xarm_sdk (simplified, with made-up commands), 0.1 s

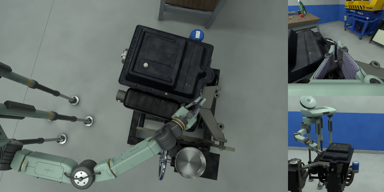R 515 830 1020, -17 94 -30, 99 17 -1, 4. Camera 476 552 1885, -14 9 -99, 56 83 0
arm.set_servo_cartesian([514.9, 829.7, 1020.4, -178.2, -72.6, 98.1])
arm.set_gripper_position(28)

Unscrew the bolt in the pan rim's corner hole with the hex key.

arm.set_servo_cartesian([515.8, 829.1, 1024.4, -179.3, -72.9, 102.7])
arm.set_gripper_position(0)
